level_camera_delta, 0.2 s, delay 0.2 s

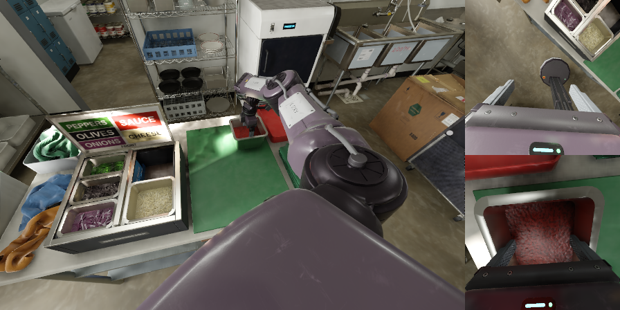R 81 647 669, 0 100 0, 21 0 -98, 106. L -398 195 -48, 0 100 0, 68 0 73, 110. Base. Head -47 52. Camera 730, 0 79 62, 100 0 0

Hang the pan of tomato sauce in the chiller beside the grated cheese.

R468454463500500500504 L501500501 B500500500
